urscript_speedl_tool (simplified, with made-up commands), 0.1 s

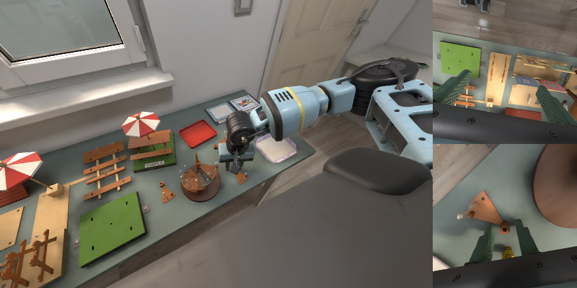R 64 502 290, 0 100 0, -100 0 -7, 34. L -441 231 -55, 0 100 0, -90 0 -43, 110. Base. Head -26 51. Camera 522, 0 78 62, 100 0 0

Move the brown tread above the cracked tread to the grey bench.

right: speedl(in_tool([0.000, 0.000, -0.058, 0.00, 0.00, 0.00]), a=5)
right: rq_move(175)
left: speedl(in_tool([0.000, 0.000, 0.000, 0.00, 0.00, 0.00]), a=5)
left: rq_move(0)
set_base([0.000, 0.000, 0.00])
set_head([0.00, 0.00])
